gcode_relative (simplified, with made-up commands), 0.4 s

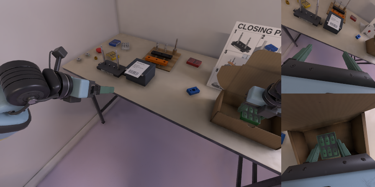R 512 -392 66, 26 -16 -95, -49 -87 1, 55. L 547 161 146, 64 -40 -66, -38 -91 18, 101. Base. Camera 223 2 463, 68 2 -73, 3 -100 0

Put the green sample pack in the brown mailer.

T1 G91 G1 X2.1 Y-2.4 Z-40.4 A0.0 B0.1 C-0.5 S45.4
